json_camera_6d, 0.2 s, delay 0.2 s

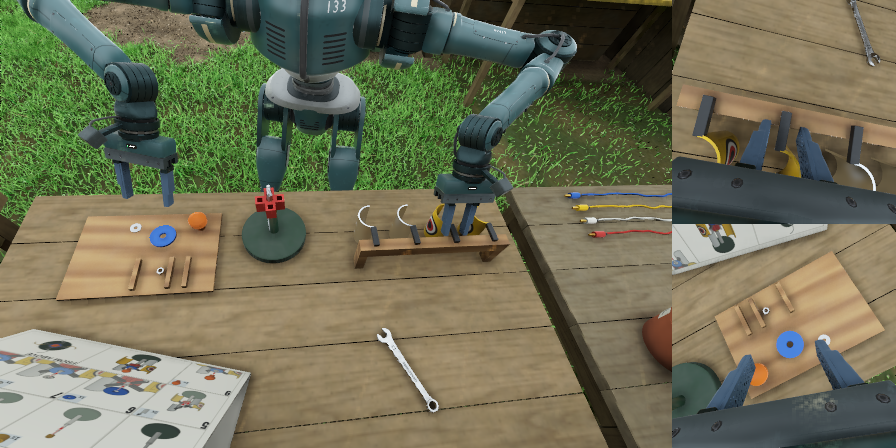R -376 -57 626, -16 86 48, -98 -20 2, 74. L 262 11 690, -4 87 49, -99 2 -12, 32. Base. Camera 1462, 10 -54 -84
{"right": {"position": [-0.376, -0.057, 0.626], "rotation": [-0.115, 0.467, -0.877, -0.980, -0.198, 0.023], "gripper": 0.074}, "left": {"position": [0.262, 0.011, 0.690], "rotation": [0.116, 0.488, -0.865, -0.992, 0.024, -0.120], "gripper": 0.032}, "base": [0.000, 0.000, 0.000]}

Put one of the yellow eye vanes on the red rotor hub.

{"right": {"position": [-0.376, -0.057, 0.626], "rotation": [-0.115, 0.467, -0.877, -0.980, -0.198, 0.022], "gripper": 0.074}, "left": {"position": [0.262, 0.011, 0.690], "rotation": [0.117, 0.488, -0.865, -0.992, 0.024, -0.121], "gripper": 0.000}, "base": [0.000, 0.000, 0.000]}
